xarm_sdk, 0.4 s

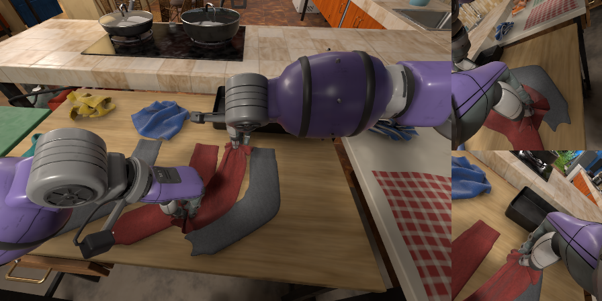R 527 -26 930, 0 0 -100, 100 -8 0, 0, tips 15 38 125, 24 49 125, 4 48 126, -12 47 122. L 335 74 930, 0 0 -100, -48 88 0, 0, tips 13 -37 125, 19 -51 126, 3 -49 125, -12 -47 122. Base. Head 0 49. Camera 167 1 1305, 66 0 -75, 0 -100 0
right.set_servo_cartesian([527.1, -25.7, 929.9, -179.9, 0.1, 85.2])
right.set_gripper_position(0)
right.move_thumb(15.1, 37.5, 125.0)
right.move_index(23.8, 49.3, 125.4)
right.move_middle(4.3, 48.5, 125.7)
right.move_ring(-12.4, 47.2, 122.0)
left.set_servo_cartesian([334.7, 73.6, 929.7, 179.9, -0.1, -151.6])
left.set_gripper_position(0)
left.move_thumb(13.4, -36.8, 124.6)
left.move_index(19.3, -50.7, 125.6)
left.move_middle(3.2, -48.6, 125.1)
left.move_ring(-12.4, -46.5, 121.9)
base.move(0.0, 0.0, 0.0)
head.move(0.1, 48.7)

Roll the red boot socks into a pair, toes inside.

right.set_servo_cartesian([527.2, -25.3, 930.4, -180.1, -0.1, 85.3])
right.move_thumb(17.3, 61.5, 115.6)
right.move_index(19.4, 34.8, 118.8)
right.move_middle(4.8, 41.6, 122.1)
left.move_thumb(17.3, -61.3, 114.8)
left.move_index(20.1, -36.6, 119.7)
left.move_middle(4.4, -41.9, 121.9)
left.move_ring(-12.4, -47.2, 121.9)
